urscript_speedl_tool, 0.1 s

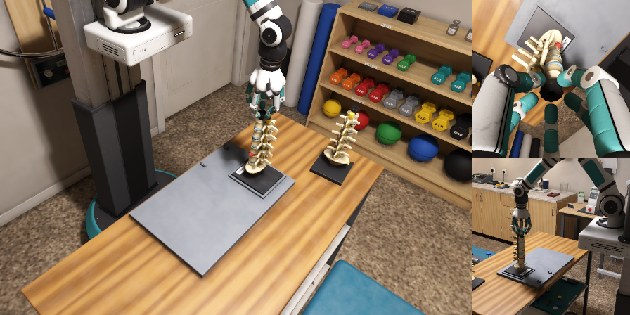R 135 614 887, 0 100 0, -55 0 84, 35, tips 0 -25 147, 24 -8 147, 15 20 147, -15 21 147, -24 -8 147. Base. Camera 921, 6 68 73, 100 -8 0

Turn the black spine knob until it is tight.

speedl(in_tool([-0.006, 0.004, 0.000, 0.01, -0.01, -0.37]), a=5)
rq_move(213)
set_thumb([0.000, 0.025, 0.000])
set_index([-0.021, 0.010, 0.000])
set_middle([-0.011, -0.021, 0.000])
set_ring([0.011, -0.016, 0.000])
set_little([0.021, 0.010, 0.000])
set_base([0.000, 0.000, 0.00])
